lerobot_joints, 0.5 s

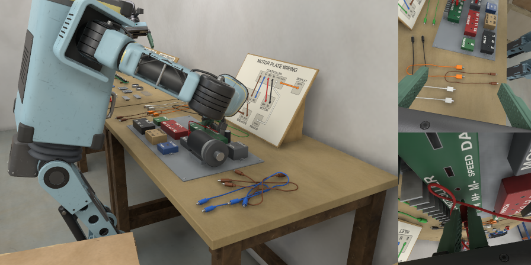R joints 76 47 -83 102 -79 46 129, 442 -98 59, -1 70 -71, -100 0 1, 11. L joints 107 92 -81 108 135 -84 107, 360 383 295, 1 -70 -71, -100 -1 0, 100. Torso joints 476. Base. Camera -190 -1262 518, 43 83 -35, 89 -46 0
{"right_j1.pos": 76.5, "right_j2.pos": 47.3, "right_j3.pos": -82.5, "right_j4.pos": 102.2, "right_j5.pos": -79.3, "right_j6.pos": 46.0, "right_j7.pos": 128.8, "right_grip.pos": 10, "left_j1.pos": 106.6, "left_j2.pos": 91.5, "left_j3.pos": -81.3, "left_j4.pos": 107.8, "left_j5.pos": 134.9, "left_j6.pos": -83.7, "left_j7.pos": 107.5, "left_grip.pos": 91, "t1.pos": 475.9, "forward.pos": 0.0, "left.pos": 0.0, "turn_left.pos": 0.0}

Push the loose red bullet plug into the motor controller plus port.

{"right_j1.pos": 75.9, "right_j2.pos": 47.2, "right_j3.pos": -82.6, "right_j4.pos": 101.6, "right_j5.pos": -79.4, "right_j6.pos": 45.6, "right_j7.pos": 128.2, "right_grip.pos": 0, "left_j1.pos": 106.5, "left_j2.pos": 91.5, "left_j3.pos": -81.3, "left_j4.pos": 107.8, "left_j5.pos": 134.8, "left_j6.pos": -83.7, "left_j7.pos": 107.5, "left_grip.pos": 91, "t1.pos": 475.8, "forward.pos": 0.0, "left.pos": 0.0, "turn_left.pos": 0.0}
